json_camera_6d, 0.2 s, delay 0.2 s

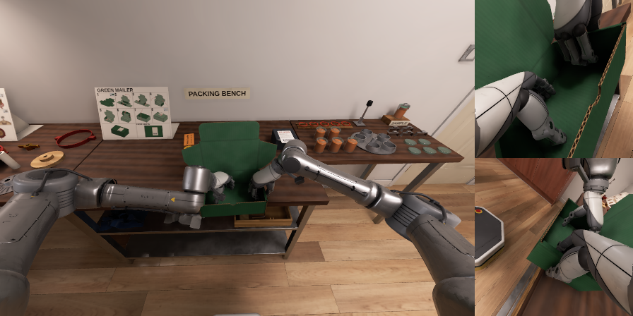R 102 156 694, 9 74 66, -99 11 1, 8, tips 17 41 135, 24 65 133, 7 66 133, -11 65 130. L -56 155 717, 0 74 67, -48 59 -65, 85, tips 10 0 134, 25 -101 136, 6 -101 136, -11 -102 131. Base. Camera 1386, 0 -75 -66
{"right": {"position": [0.102, 0.156, 0.694], "rotation": [0.069, 0.658, -0.750, -0.994, 0.111, 0.007], "gripper": 0.008, "thumb": [0.017, 0.041, 0.135], "index": [0.024, 0.065, 0.133], "middle": [0.007, 0.066, 0.133], "ring": [-0.011, 0.065, 0.130]}, "left": {"position": [-0.056, 0.155, 0.717], "rotation": [0.876, 0.323, -0.360, -0.483, 0.591, -0.646], "gripper": 0.085, "thumb": [0.010, 0.000, 0.134], "index": [0.025, -0.101, 0.136], "middle": [0.006, -0.101, 0.136], "ring": [-0.011, -0.102, 0.131]}, "base": [0.000, 0.000, 0.000]}

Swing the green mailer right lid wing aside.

{"right": {"position": [0.102, 0.123, 0.664], "rotation": [0.069, 0.659, -0.749, -0.996, 0.091, -0.012], "gripper": 0.018, "thumb": [0.016, 0.034, 0.134], "index": [0.024, 0.073, 0.134], "middle": [0.007, 0.075, 0.134], "ring": [-0.011, 0.073, 0.130]}, "left": {"position": [-0.060, 0.166, 0.724], "rotation": [0.877, 0.317, -0.361, -0.480, 0.583, -0.655], "gripper": 0.089, "thumb": [0.010, 0.003, 0.133], "index": [0.025, -0.102, 0.136], "middle": [0.006, -0.102, 0.137], "ring": [-0.012, -0.103, 0.131]}, "base": [0.000, 0.000, -0.001]}
